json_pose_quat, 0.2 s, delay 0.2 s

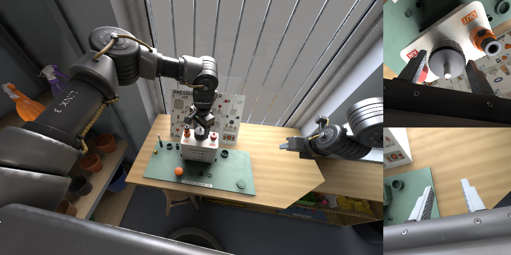R 507 -321 233, 51 1 -86, 1 -100 0, 48. L 544 47 215, 0 0 -100, 70 72 0, 68. Base. Camera 129 14 686, 67 12 -73, 18 -98 0
{"right": {"position": [0.507, -0.321, 0.233], "rotation": [0.002, -0.964, -0.007, -0.267], "gripper": 0.048}, "left": {"position": [0.544, 0.047, 0.215], "rotation": [0.000, 0.376, 0.927, 0.002], "gripper": 0.068}, "base": [0.000, 0.000, 0.000]}

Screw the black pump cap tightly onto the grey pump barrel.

{"left": {"position": [0.545, 0.047, 0.216], "gripper": 0.049}}
